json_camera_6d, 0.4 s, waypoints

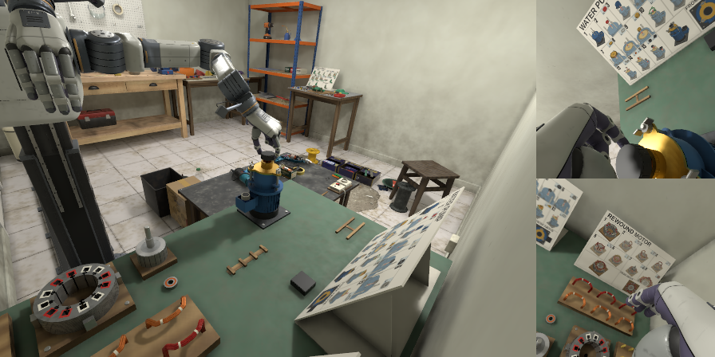R -360 -146 447, -6 88 48, 59 42 -69, 96, tips 15 -12 123, 21 106 124, 4 106 125, -13 107 122, -28 104 102. L -1 -82 786, 5 74 67, -90 -26 35, 25, tips 15 -19 124, 15 -74 125, 6 -45 63, -10 -42 56, -22 -41 51. Base. Camera 537, 6 -88 -48
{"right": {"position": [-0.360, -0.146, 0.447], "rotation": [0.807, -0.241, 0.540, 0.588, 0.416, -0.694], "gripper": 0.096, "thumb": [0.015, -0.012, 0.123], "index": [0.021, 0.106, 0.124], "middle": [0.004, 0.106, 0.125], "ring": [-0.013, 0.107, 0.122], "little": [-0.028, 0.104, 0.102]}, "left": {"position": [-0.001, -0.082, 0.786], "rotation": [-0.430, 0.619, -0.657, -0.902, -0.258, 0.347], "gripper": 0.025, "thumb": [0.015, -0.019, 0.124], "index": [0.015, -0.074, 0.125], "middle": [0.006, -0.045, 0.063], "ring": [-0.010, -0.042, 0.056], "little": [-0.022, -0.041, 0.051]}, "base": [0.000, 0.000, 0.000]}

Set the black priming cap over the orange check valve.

{"right": {"position": [-0.360, -0.146, 0.447], "rotation": [0.798, -0.243, 0.552, 0.600, 0.413, -0.685], "gripper": 0.096, "thumb": [0.015, -0.012, 0.123], "index": [0.021, 0.106, 0.124], "middle": [0.004, 0.106, 0.125], "ring": [-0.013, 0.107, 0.122], "little": [-0.028, 0.104, 0.102]}, "left": {"position": [-0.002, -0.081, 0.784], "rotation": [-0.430, 0.620, -0.656, -0.901, -0.258, 0.348], "gripper": 0.009, "thumb": [0.016, -0.039, 0.120], "index": [0.017, -0.055, 0.121], "middle": [0.006, -0.045, 0.063], "ring": [-0.010, -0.042, 0.056], "little": [-0.021, -0.041, 0.051]}, "base": [0.000, 0.000, 0.000]}
